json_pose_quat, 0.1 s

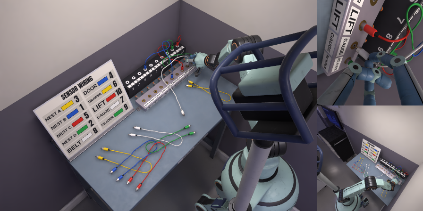R 612 -309 80, 83 1 -55, 55 -4 83, 13, tips 0 28 103, 8 1 143, -8 2 142. Base. Camera -89 673 1240, 41 -43 -80, -72 -70 0
{"arm": {"position": [0.612, -0.309, 0.080], "rotation": [0.324, 0.635, 0.610, 0.346], "gripper": 0.013, "thumb": [0.000, 0.028, 0.103], "index": [0.008, 0.001, 0.143], "middle": [-0.008, 0.002, 0.142]}, "base": [0.000, 0.000, 0.000]}

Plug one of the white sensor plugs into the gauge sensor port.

{"arm": {"position": [0.612, -0.309, 0.079], "rotation": [0.326, 0.634, 0.610, 0.346], "gripper": 0.014, "index": [-0.008, -0.001, 0.133], "middle": [0.007, 0.000, 0.134]}}
